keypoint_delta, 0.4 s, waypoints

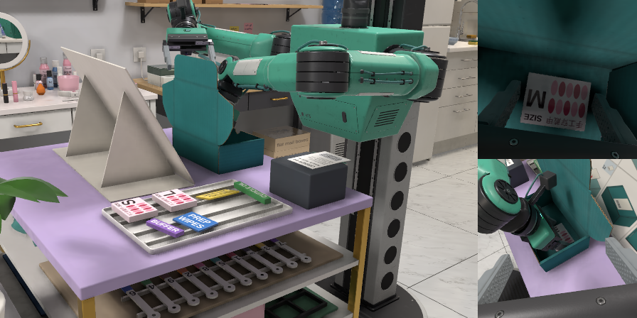R -124 188 1437, 20 62 -76, -97 1 -25, 110. L -81 383 1298, -38 88 -28, -60 0 80, 85. Base. Camera 406, 1 30 95, 100 -3 0

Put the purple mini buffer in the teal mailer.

R500500500500500499500500499 L501489499 B500500500
